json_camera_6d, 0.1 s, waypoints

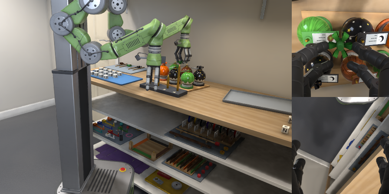R 34 -64 1156, -4 94 33, 12 -32 94, 126, tips 18 -74 147, 18 74 147, -18 74 147, -18 -74 147. L 250 -248 1648, -4 94 33, -63 -28 73, 35, tips 18 25 146, 18 -26 147, -18 -20 145, -18 20 145. Base. Camera 478, 4 -94 -33
{"right": {"position": [0.034, -0.064, 1.156], "rotation": [-0.992, -0.075, 0.098, 0.117, -0.322, 0.940], "gripper": 0.126, "thumb": [0.018, -0.074, 0.147], "index": [0.018, 0.074, 0.147], "middle": [-0.018, 0.074, 0.147], "ring": [-0.018, -0.074, 0.147]}, "left": {"position": [0.250, -0.248, 1.648], "rotation": [-0.779, 0.174, -0.603, -0.626, -0.281, 0.728], "gripper": 0.035, "thumb": [0.018, 0.025, 0.146], "index": [0.018, -0.026, 0.147], "middle": [-0.018, -0.020, 0.145], "ring": [-0.018, 0.020, 0.145]}, "base": [0.000, 0.000, 0.000]}

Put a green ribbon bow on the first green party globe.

{"right": {"position": [0.034, -0.064, 1.156], "rotation": [-0.992, -0.074, 0.098, 0.117, -0.322, 0.939], "gripper": 0.126, "thumb": [0.018, -0.074, 0.147], "index": [0.018, 0.074, 0.147], "middle": [-0.018, 0.074, 0.147], "ring": [-0.018, -0.074, 0.147]}, "left": {"position": [0.250, -0.243, 1.649], "rotation": [-0.779, 0.176, -0.602, -0.626, -0.277, 0.729], "gripper": 0.020, "thumb": [0.018, 0.021, 0.145], "index": [0.018, -0.020, 0.145], "middle": [-0.018, -0.020, 0.145], "ring": [-0.018, 0.020, 0.145]}, "base": [0.000, 0.000, 0.000]}
